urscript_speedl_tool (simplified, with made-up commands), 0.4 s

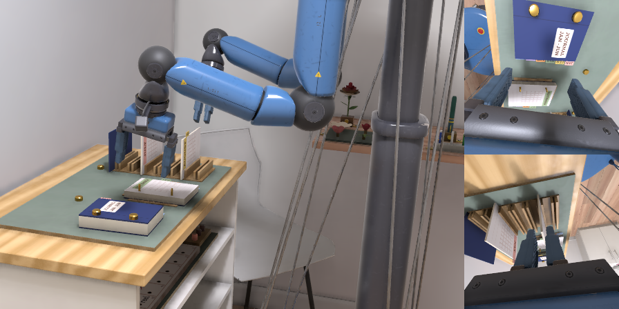R -64 410 1791, -13 86 -49, 97 0 -25, 18. L -171 420 1378, -14 97 19, -95 -19 25, 94. Base. Camera 1412, 1 27 96, 100 -4 0

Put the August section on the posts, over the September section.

right: speedl(in_tool([-0.001, 0.000, 0.025, -0.01, 0.00, 0.00]), a=5)
right: rq_move(207)
left: speedl(in_tool([0.000, 0.000, 0.000, 0.00, 0.00, 0.00]), a=5)
left: rq_move(0)
set_base([0.000, 0.000, 0.000])
